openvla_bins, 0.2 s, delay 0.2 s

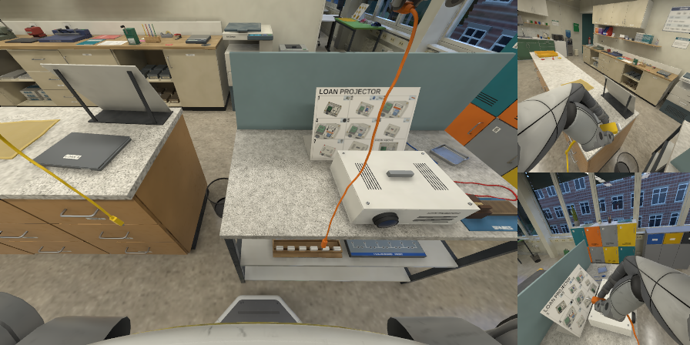R 206 -233 231, 1 0 100, 100 3 -1, 1, tips 16 36 134, 18 58 136, 7 48 68, -11 47 60. L -386 -244 205, 28 5 96, 91 30 -28, 8, tips 15 -31 134, 18 -61 136, 7 -48 68, -11 -47 60. Base. Head 0 48. Camera 1411, 0 -67 -74

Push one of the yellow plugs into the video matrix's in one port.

127 128 125 128 128 128 0 127 121 133 126 134 133 128 128 128 128 128 128 128 128 128 128 128 128 0 128 128 128 128 128 128 128 128 128 128 128 128 128 128 128 128 128
